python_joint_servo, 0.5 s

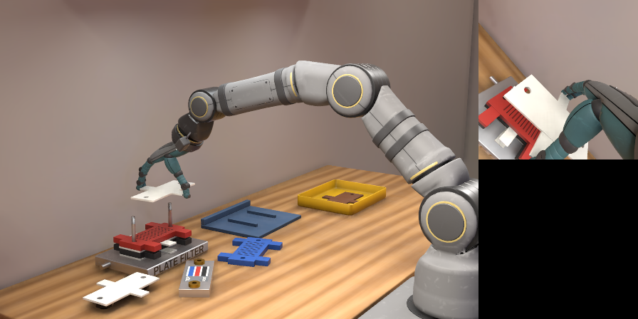R joints 4 38 7 67 -5 37 -1, 665 21 945, 2 -2 -100, 100 7 2, 81, tips 13 -19 98, 18 98 100, 4 98 101. Torso joints 475. Base. Camera -305 1116 1337, 57 -79 -22, -81 -58 0
arm.servo_j([0.069, 0.672, 0.124, 1.170, -0.086, 0.643, -0.024])
arm.gripper.move(0.081)
arm.move_thumb(0.013, -0.019, 0.098)
arm.move_index(0.018, 0.098, 0.100)
arm.move_middle(0.004, 0.098, 0.101)
torso.move(0.475)
base.move(0.000, 0.000, 0.000)

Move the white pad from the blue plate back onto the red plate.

arm.servo_j([-0.002, 0.770, 0.078, 1.085, -0.119, 0.622, 0.072])
arm.move_thumb(0.013, -0.015, 0.099)
arm.move_index(0.018, 0.091, 0.102)
arm.move_middle(0.004, 0.093, 0.102)
